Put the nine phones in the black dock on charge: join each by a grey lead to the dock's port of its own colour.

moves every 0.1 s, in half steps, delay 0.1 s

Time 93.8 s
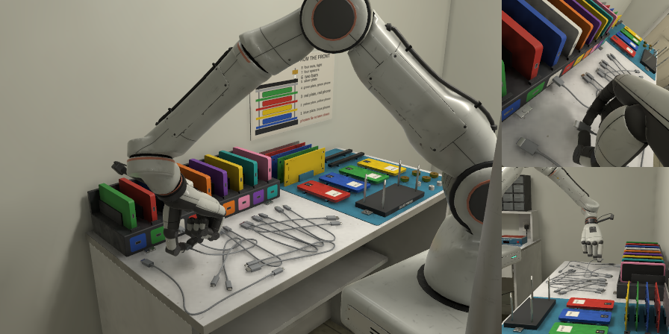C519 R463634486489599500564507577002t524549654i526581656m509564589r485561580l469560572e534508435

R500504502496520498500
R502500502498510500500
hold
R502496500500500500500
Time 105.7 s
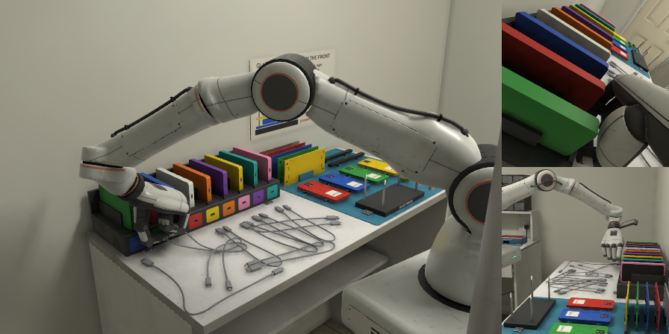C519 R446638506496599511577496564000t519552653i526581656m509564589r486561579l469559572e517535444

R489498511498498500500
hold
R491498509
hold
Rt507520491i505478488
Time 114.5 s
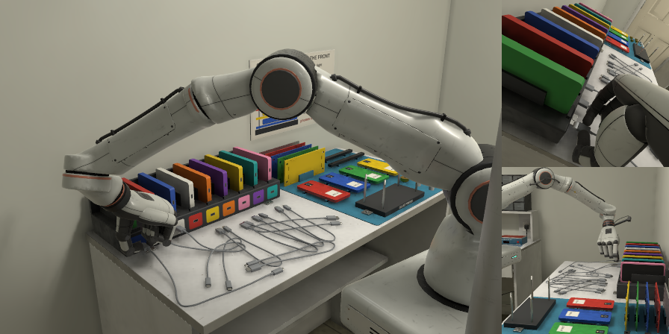C519 R438637493488598515576499565002t525549654i526581656m509564589r486562579l469559572e516532437

R495498508
R498498506
R498496506
hold
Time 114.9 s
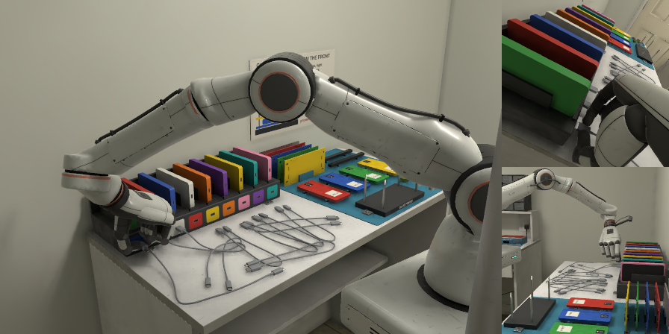C519 R437637495488598516575499566002t525549654i526581656m509564589r486562579l469559572e515533438

Rt501506498i501494497
Rt501507497i501492496
Rt501508497i501491496
Rt502510496i502490495
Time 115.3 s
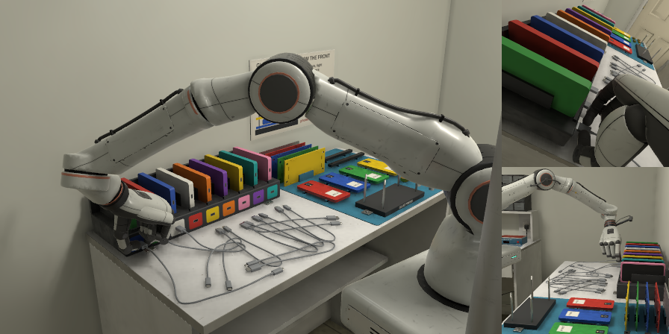C519 R437637495487598516575499566002t524550654i526581656m509564589r486562579l469559572e515534438

R498500504498502502500t502511495i502489494
R495500508
R495498508
hold
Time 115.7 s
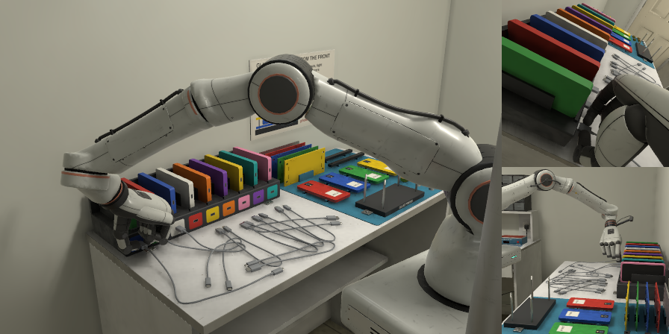C519 R436637495487598515576500565002t524550654i526581656m509564589r486562579l469559572e515534438

hold
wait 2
Rt503512495i502487493r499500500
R498498506498500502500t504521490i504479488m500500501r500499501l500500501
R495500508t506527485i506474483
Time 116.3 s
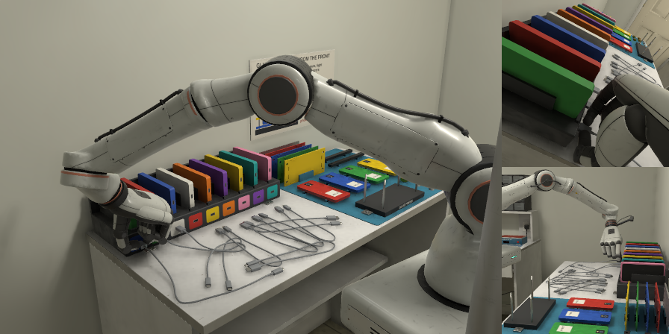C519 R436637496487598515576500565002t524550654i526582656m509564589r486562579l469559572e515535438

R493498509i506473483
R491498509t506528485i505472482m500500499r499501499l501500499
R493498509t507528485
R493500509
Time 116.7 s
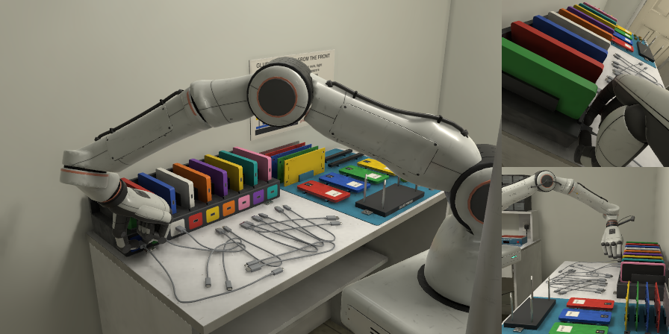C519 R435637496486598514576501565001t523550654i526582657m509564590r486561580l469559573e515536439

R491500511500500502500
R489500513t506528484
hold
hold
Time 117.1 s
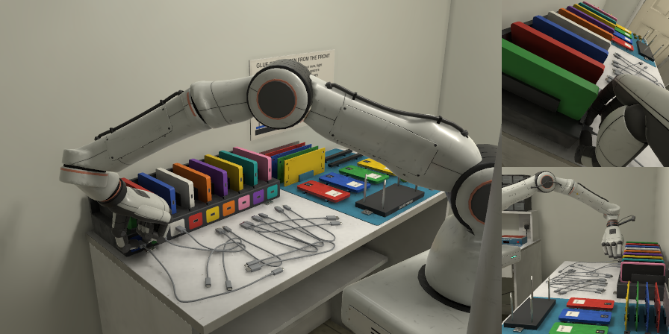C519 R435637497486598514577502564001t521551654i525582657m510564589r485561580l469559572e514537439

hold
R500498504t506523488i505476486
R504498498500498498500t503510496i502489495
R504498498t499500500i500499500l500500501
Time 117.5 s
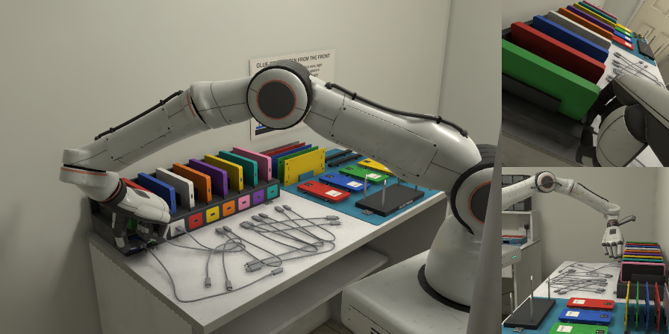C519 R434637497485598514577502564000t521551654i526581657m510564589r485561580l469559572e515536439

R504498498t499499500i500501500l500500501
Rt500498500i500502500l501500500
R504500496t500498499i500502499l501500499
R506496494t500496500i499504500m500500501r500500501l501500500
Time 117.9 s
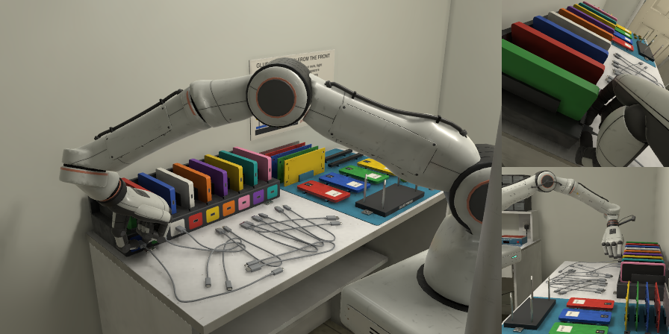C519 R435637497486598514577502564003t520549654i525583657m510564589r485561580l468559573e515536439

R509490493t502489500i499512499m500499507r500500504l500500504
R513478489t502485501i498518499m500497510r500497508l500499505
R521468484t498484509i496523505m499498511r501495507l501497508
R535464485498498500500t496491506i497511507m499500508r500497507l501498504
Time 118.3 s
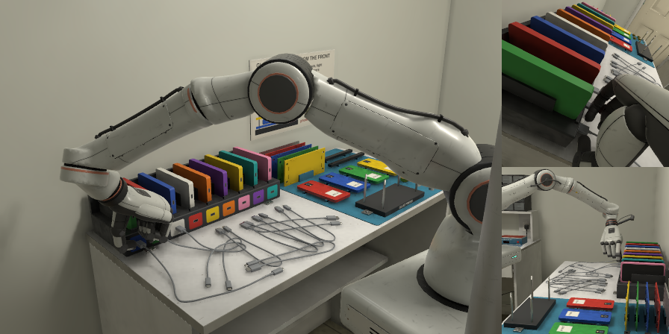C519 R436635495486598514576502564019t522538654i524595656m510562596r485560584l468559576e516533438

R549464492496498500500t497495506i499502506m500501506r500499506l501500502
R563470509494500500500r500500503l501500502
R576476526494500498500m500500502r500500503
R581482537494500498500l500500502
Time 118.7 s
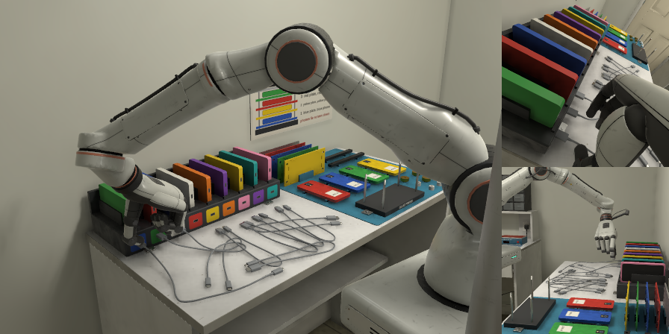C519 R445629494486598512576503565034t518528662i522606663m509562605r486557592l469557581e523520438

R579488540496502498500t503499499l500500502
R577496544498502498500
R578500548498500498500l501499501
R576504550l501499501
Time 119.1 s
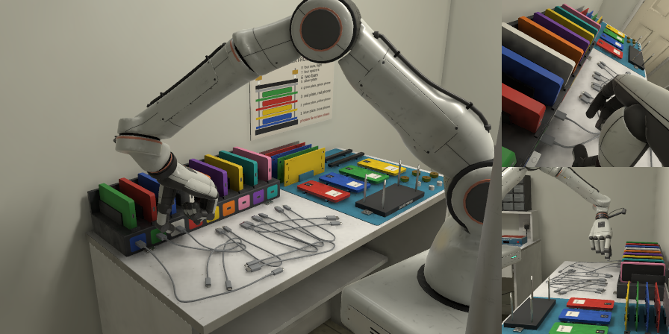C519 R462627503486599509576505565034t521528662i522605664m509562605r486557594l469557583e533510441

R570510550498498502500
R553518536496496506500
R536518523496494506500
R519512512500496504500
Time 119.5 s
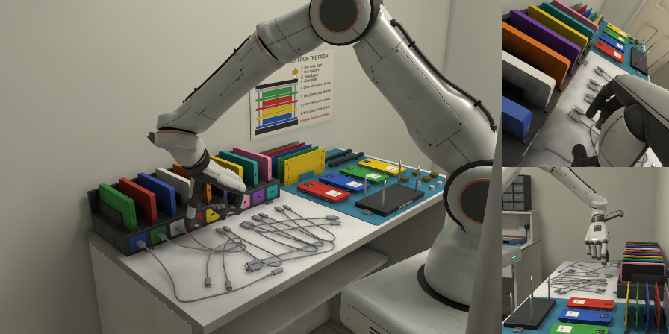C519 R476629512484599505574508567035t522528662i522605664m509562605r486557594l470556584e541505446

R508502503
hold
hold
R502500500500502500500
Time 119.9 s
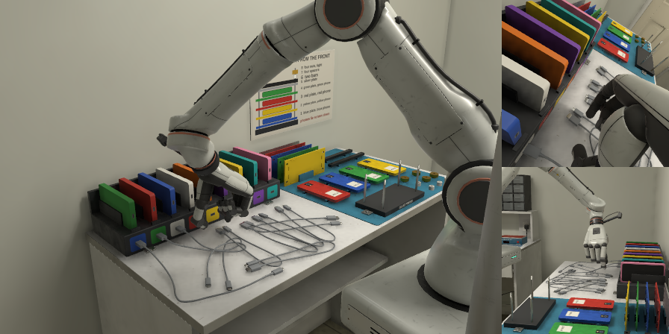C519 R478631514482598505573510568035t522528662i522605664m509562605r486557594l470556584e543504446

R498508498498512500500
R496518496498524500500
R494524496500530500500
R494524498500530500500
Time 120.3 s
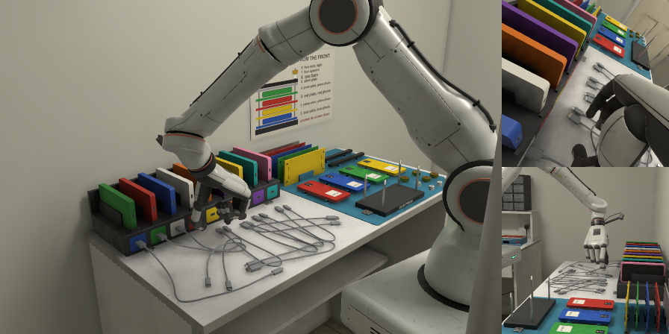C519 R478633514483598506579510561035t522528662i522605664m509562605r486557594l470556584e540506447

R498524498500518500500
R500526498500506500500
R502524498
R502518500
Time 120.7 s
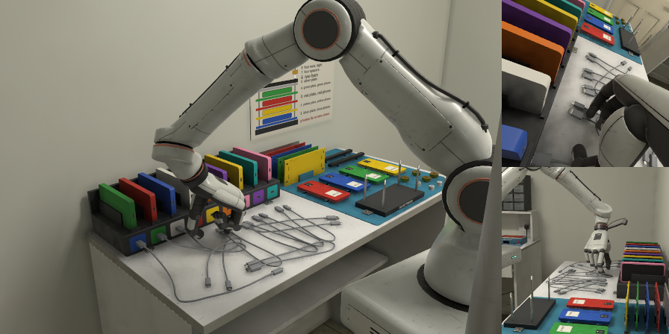C519 R477639513484598508587510549035t522528662i522605664m509562605r486557594l470556584e535512450

R502514498
R498510496
R493506493
R489506491
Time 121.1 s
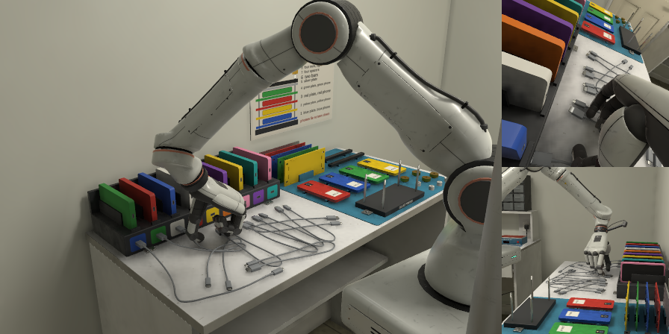C519 R477641513485598509587509549035t522528662i522605662m509562605r486557594l470556584e534513450

R483506489i499500502
R477504486
R475504484
R477506484i500499502
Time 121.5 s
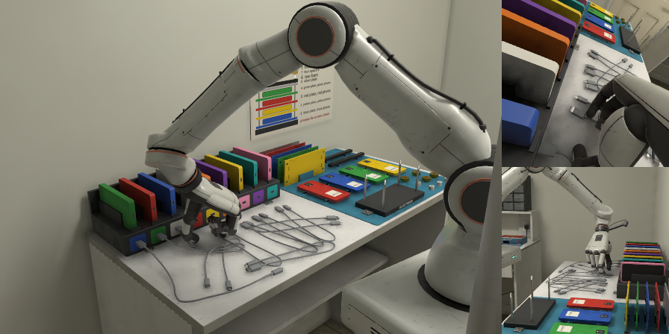C519 R473640511485598509587509549035t521528662i522606663m509562605r486557594l470556584e532515449

R485506489t500500501
Rt500499501
Ri500498501
hold
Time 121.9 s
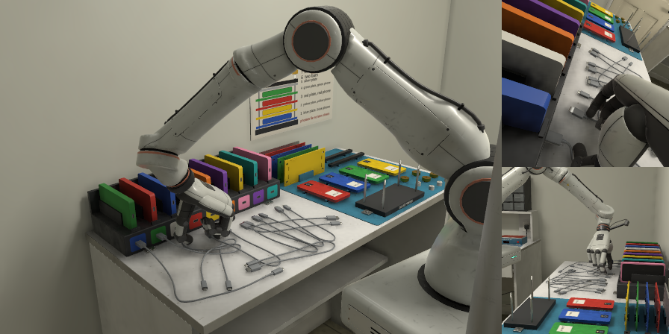C519 R470640510485598509587509549034t522529662i522607664m509562605r486557594l470556584e530516448

R500506496t501501496i501495496
R500496496t502504493i502494493
R502482500i501495493
R509472511i501496497
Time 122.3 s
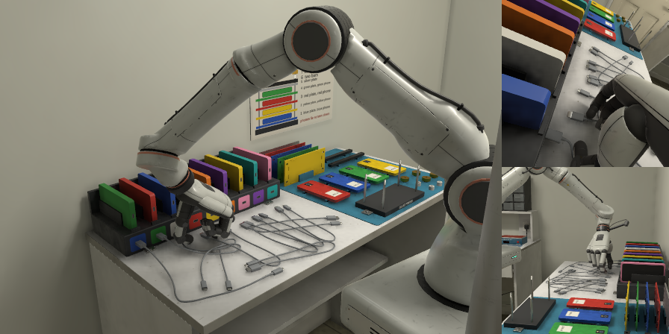C519 R470640509484598508587509549028t523532657i523601658m509562605r486557594l470556584e531516448

R518480520t500501499i500496499
R526498526t500501499
R528508528t500502500i500498500
R521508518t500503500
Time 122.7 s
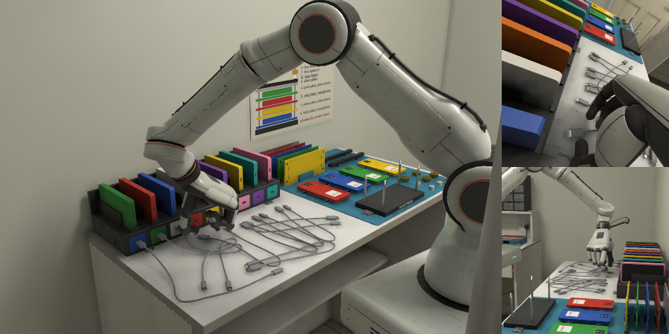C519 R473638514484598508587510549024t524534655i524597656m509562605r486557594l470556584e533513449

Ri500498499r500500499
R502498498i500499500r500501500
Ri500501500
Ri500501500
hold
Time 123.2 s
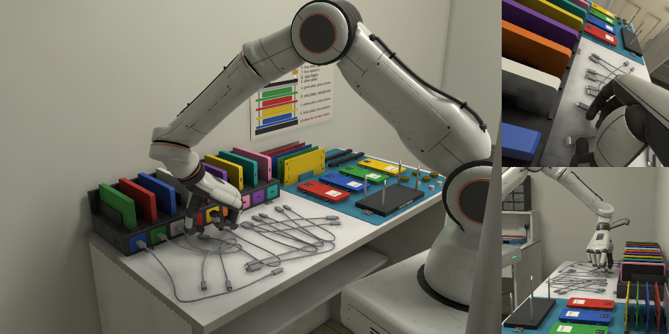C519 R475638515484598508587510549021t523537655i524597656m509562605r486557594l470556584e534513450

R502496496500492500500t500501500i500499500
R505492492502478498500t501506498i501494498m500500498r500500498l500500499
R507488491504468496500t501502500i500498500m500500501r500499500l500500501
R507488489504464496500t500504499i500496499m500501500r500500499l501500500
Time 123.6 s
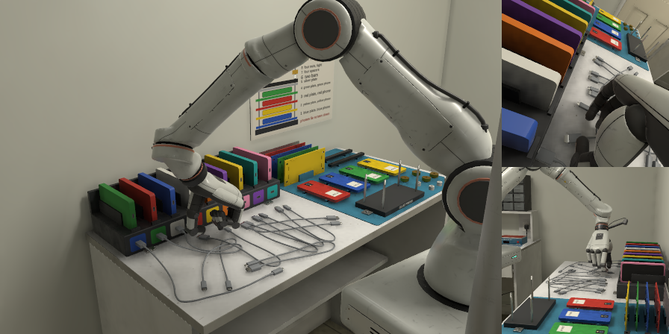C519 R475638514484598507581509558016t524540654i524593655m509562604r486557593l470556584e535511449

R509490489504466496500t501511496i502489496m500500497r500500497l501500498
R509488491504466496500t500498500i500500501m500500501r500500501l501500500
R507488491504466498500t501504499i501495499m500500499r500500499l500500499
R507488489504464498500t500494503i499505503m500500502r500500502l500500502
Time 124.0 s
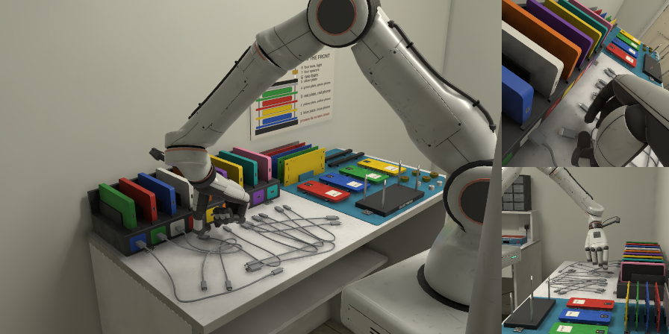C519 R476636512485599506563505578010t524544653i525589655m509561604r486557593l470556583e540506445

R507492491504472498500m500500501
R504494494
hold
hold
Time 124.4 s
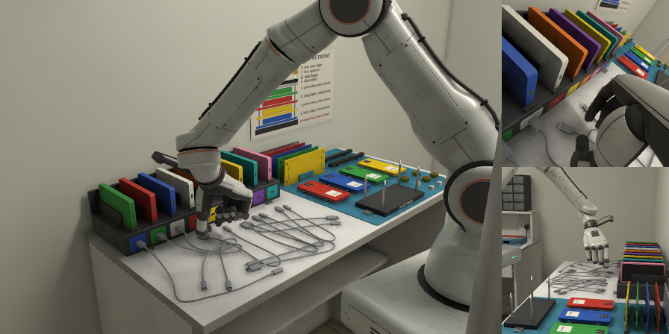C519 R477634511485599506549502587015t525541655i525592657m509562605r486557594l470556585e544502443

hold
R502498500500500500500
R500502502
R483516513
R466530521
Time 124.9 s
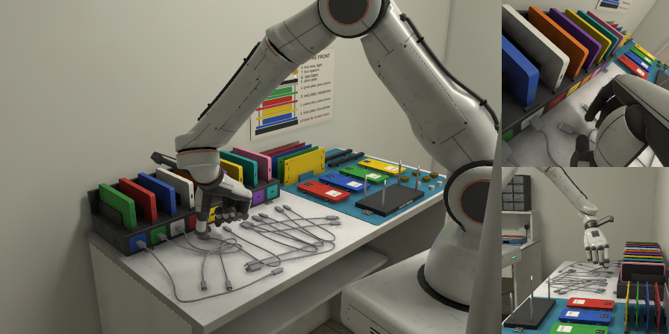C519 R476635511485599506550502587015t525541655i525592657m509562605r486557594l470556585e543502443

R475532516500500498500
R494526505
R502518498
R502512498
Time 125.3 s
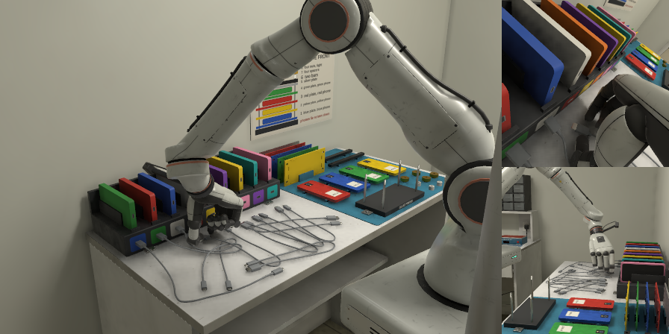C519 R472642514487599506550502587015t525541655i525592657m509562605r486557594l470556585e537508446

R502508498
R502506500
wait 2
Rt500504500i500498500
R502506498500498502500t500507500i500496500
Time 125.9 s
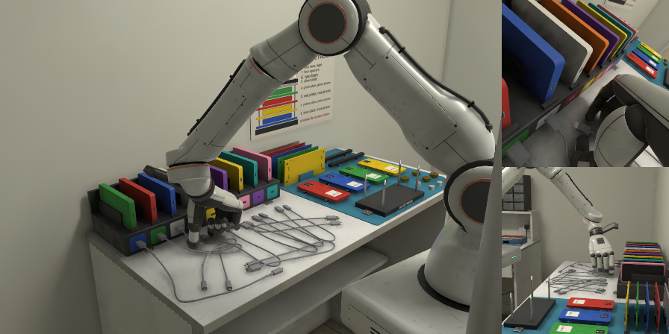C519 R472643514486599506550501587015t525541654i525592656m509562605r486557594l470556585e536509447

Ri500496501
R504504498500498500500t500503501i500496501
Ri501496501
R502506496t500501500i501496500
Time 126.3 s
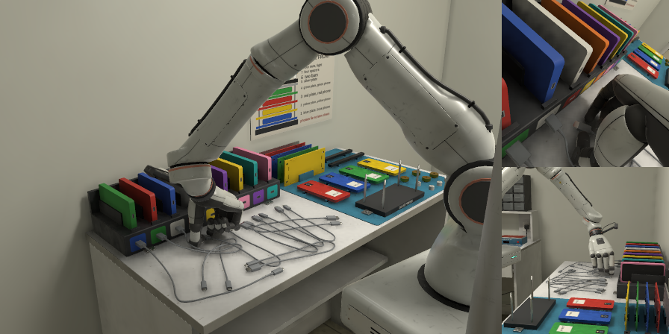C519 R472643514485599507549501587007t525547654i525588656m509561605r486557594l470556585e537509446

Rt499502500i500496500
Rt500502501i500496501
Rt500503501i500496501
Rt500499500i500501500
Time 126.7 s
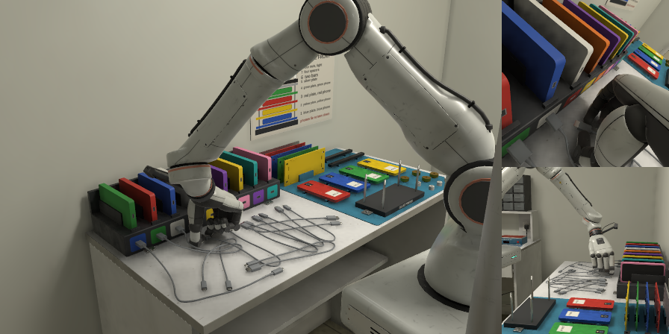C519 R471643514485599507548501587003t524549654i525584656m509561605r486557594l470556585e537509446

R504506498t500501499i500499499m500500498r500500498l500500498
Rt500503498i500497498m500499495r500500496l501500496
Ri500496499r500500496
Rt501504499i501495499m500500495r500500496l501501496
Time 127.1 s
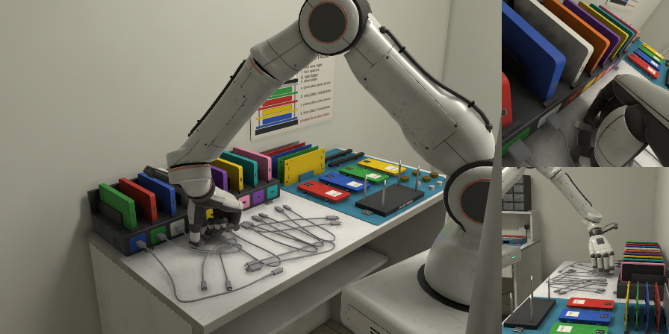C519 R471643514485599506548501587002t524549653i526584655m509561603r486557592l470556583e537509446

Rm500500495r500500496l501501496
R504502498t501506498i501495498r500500496
R504496498t501510496i501491496m500500496r500501496l500501497
R506486498m500500496r500501496l500501497
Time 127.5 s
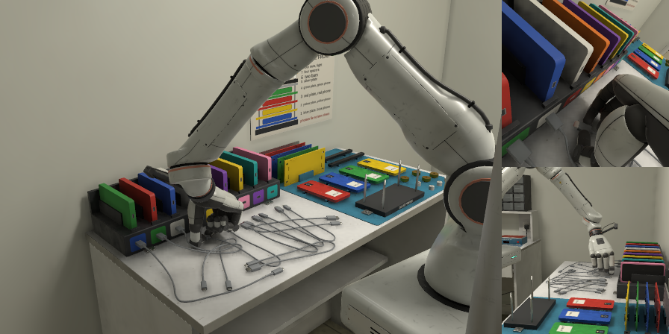C519 R471643514485599506549501587001t525550653i526582655m509561596r486557587l470557578e537509446

R518466497500504502500t501509497m500500496r500501496l500501497
R531452492502510504500t501505499i501495499m500501496r499501496l500501497
R532456482504520506500t500504499i500496499
R526470472504528506500t501505498i501495498m500502498r499502498l500501498
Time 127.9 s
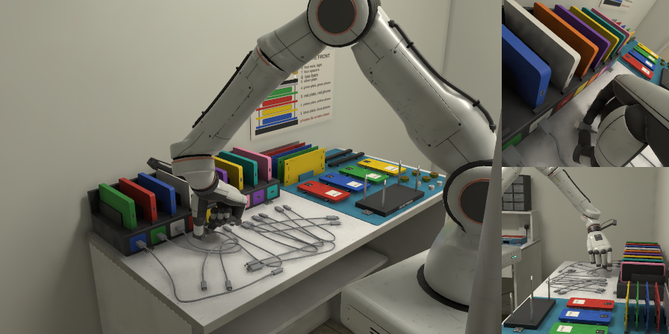C519 R475637513484598507551502586000t525550654i526582656m509561591r486558582l470558574e541505445

R533488467505532506500t501506498i501493497m500502499
R543502467506534504500t501508497i501492496r500502499
R534510477504528504500t501509496i502491495r500502499
R519514489504520504500t501510496i502491495
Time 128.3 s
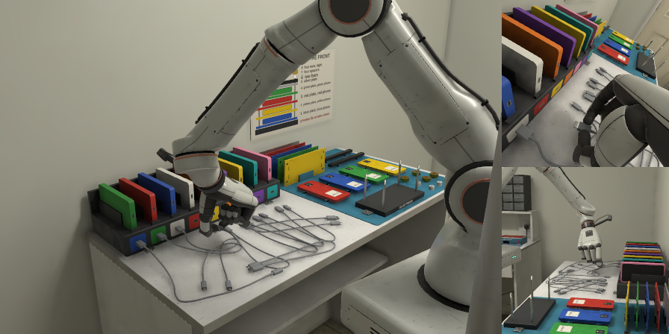C519 R481634507482597515569502572002t525550654i526582656m509564589r486560580l469559572e543502441

R506510498502510502500t501511495i502490495
Rt501509496i501492496m500500499
R502498500498500498500t501505498i501495498
Rt501503499i501496499
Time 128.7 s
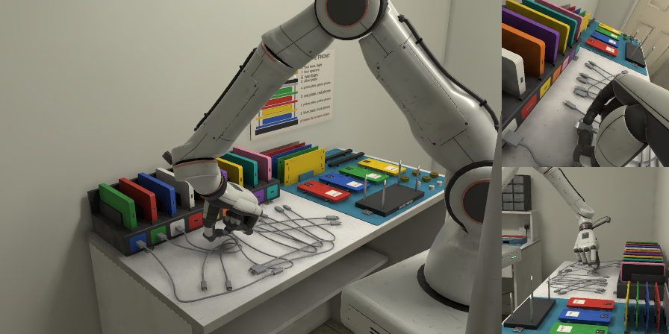C519 R483636506481596519576502565001t524551654i526582656m509564589r486561579l469559572e542503441

hold
R500498502
R489498513
R476500528500502502500
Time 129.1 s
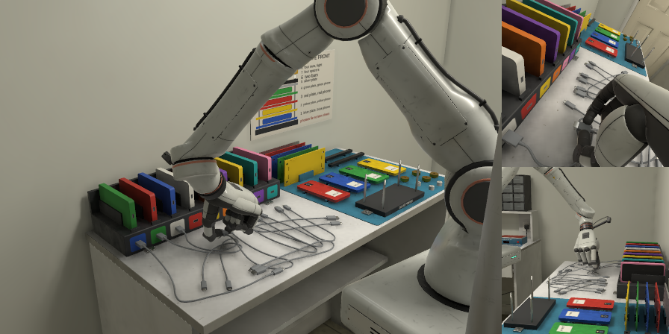C519 R483636506482597518576502565002t525550654i526583657m509564588r486561579l469559572e541503441

R465502539498502502500
R462502543498502502500t500505498i500495497
R467502537t501506498i501494497
R474504530500502500500t501507497i501493496
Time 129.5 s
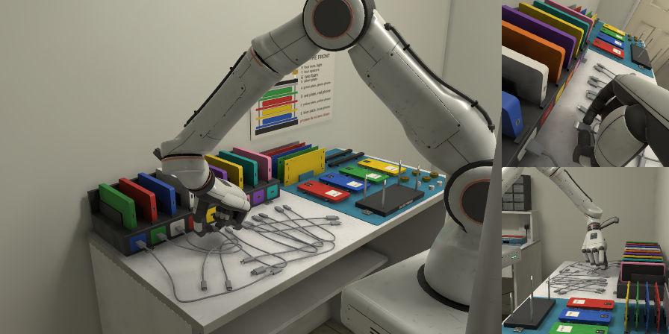C519 R476637514482597517577503564002t525550654i526582656m509564588r486561579l469559572e537508445

R480502520t501508497i501492496
R489500513500500502500t501507497i501493496
R496498506t501506498i501495498
Rt501504498i501496498
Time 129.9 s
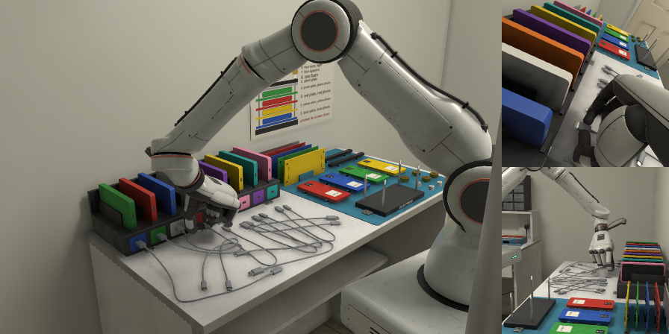C519 R471638518482597517577503563002t524550654i526582656m509564588r486561579l469559572e534512448

hold
Rt501504499
R502498500
R498498504
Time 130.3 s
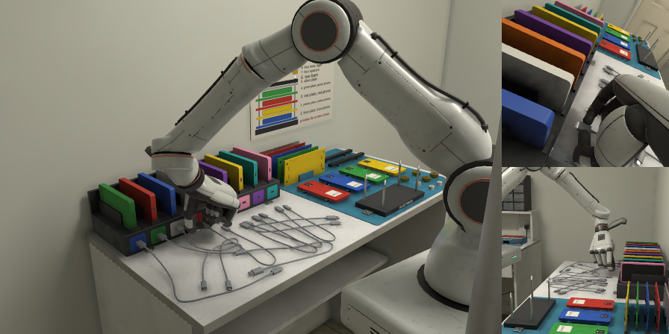C519 R471638519482597517577504564002t525550654i526582656m509564588r486561579l469559572e534512448

R493498509
R491498513500502498500
R493498513
R495498510
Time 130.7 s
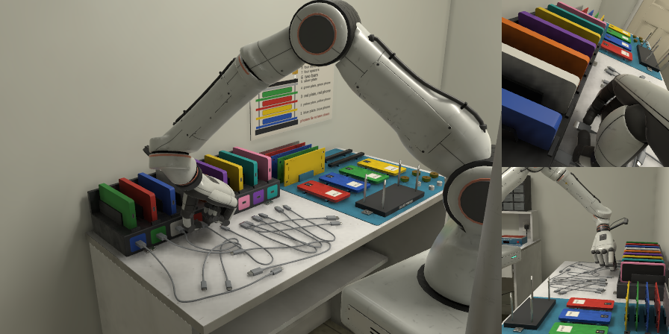C519 R469638521482597517577503563002t525550654i526582656m509564588r486561579l469559572e533514449

R496498506
R496498506t501506498i500495498
R498500506t502507497i501494497
R500500504t502508496i501493496
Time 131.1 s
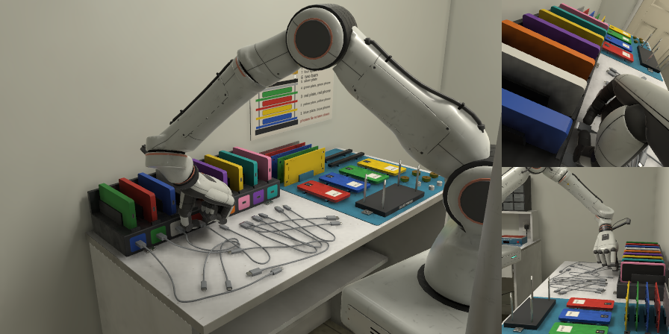C519 R468638522483597517578503563002t524550654i526582656m509564588r486561579l469559572e532515450

Rt502509496i501492496
Rt503510496i502491496
Ri502490496
Rt503511496
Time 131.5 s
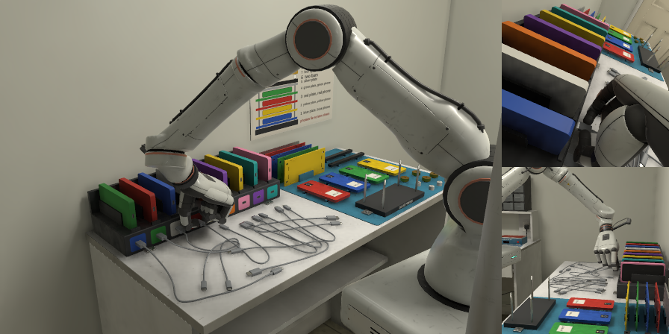C519 R468638523482597517578503563001t524550654i526582656m509564588r486561579l469559572e532515450

R498500504
R493500507500502500500
hold
hold
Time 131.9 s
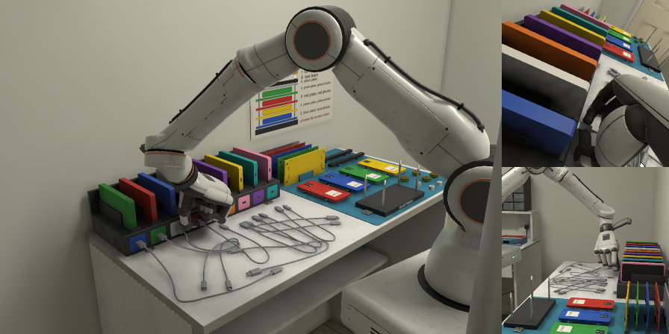C519 R467638523482597517578503562001t524551654i526582656m509564588r486561579l469559572e531516450

hold
R496500504502502500500t504518492i503482491m500500502r500500501l501500501
R494500505t505526486i505475484
R491500507500502498500i506474484m500500501
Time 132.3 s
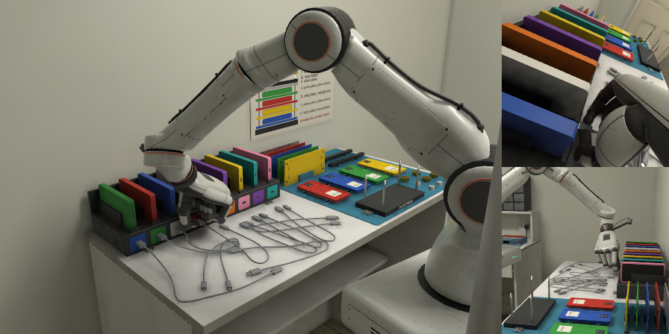C519 R467637523482597517579503562000t523552654i526582656m509564589r486561580l469559572e531516450

R489500509500502498500t507526485r499501499
R487500511t507526486m500500499
R487500511t507526486l500500499
R487500511500500500500
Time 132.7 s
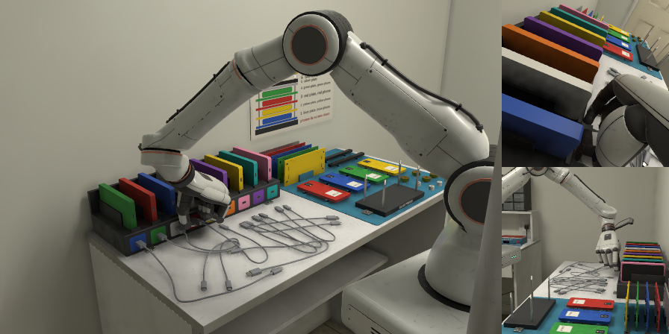C519 R466637524483597517580503560000t522553653i526582656m509564590r485561580l469559573e530518451

R485500513
R487500513
hold
hold
R496500502t505513494i503485493
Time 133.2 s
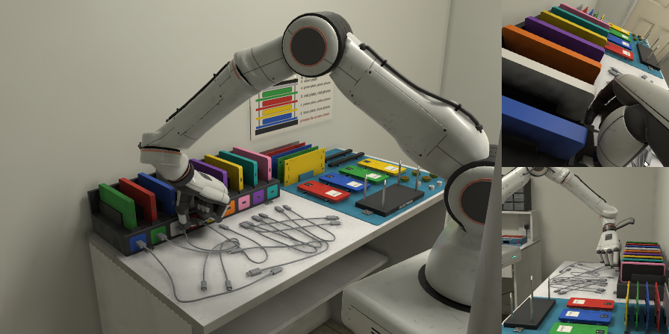C519 R466637525482597517580504560000t519553653i526583656m509564589r485561579l469559572e530518452

R500500496t501500500i500499500
R502500494t500499500i500501500
Rt500498500
Rt500498499i500501499
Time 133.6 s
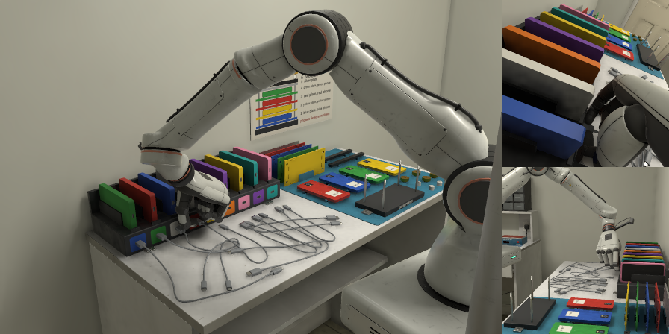C519 R466637524482597517580504560001t520552654i525584657m509564589r485561579l469559572e530517451

Rt500497499i500501499
R506498495t502490501i499508500m500499506r500497504l501498505
R509492491t503482502i498515500m500499508r500498504
R515480485t502476506i497517504m500500508r500497509l501497508
